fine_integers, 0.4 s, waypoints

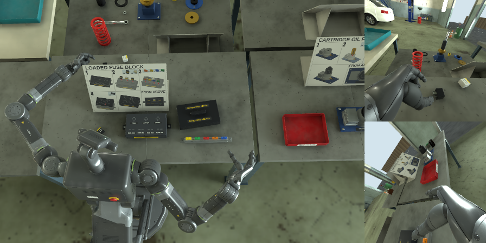R 175 -648 186, 95 20 -24, 12 -95 -30, 96, tips 15 -12 123, 21 106 124, 4 106 125, -13 107 122, -28 104 102. L 688 172 62, 22 -65 -72, -95 -31 0, 26, tips 15 -18 124, 15 -76 125, 6 -44 74, -10 -40 66, -21 -39 60. Base. Camera -257 -425 1783, 34 4 -94, 7 -100 -2
17505,-64802,18649,-22463,1192,-17084,9600,1496,-1205,12306,2111,10567,12423,395,10635,12532,-1255,10671,12162,-2816,10437,10222,68774,17201,6239,20836,-15077,8325,2643,1464,-1828,12448,1513,-7561,12541,603,-4381,7425,-1010,-4014,6628,-2144,-3907,5992,0,0,0

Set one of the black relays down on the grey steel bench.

17521,-64816,18644,-22461,1191,-17085,9600,1492,-1200,12307,2112,10562,12425,393,10631,12533,-1256,10666,12164,-2816,10434,10224,69099,15102,5645,19309,-16799,7485,2647,1476,-1802,12452,1503,-7574,12542,596,-4386,7371,-1013,-4016,6630,-2114,-3909,6002,-21,-26,-1
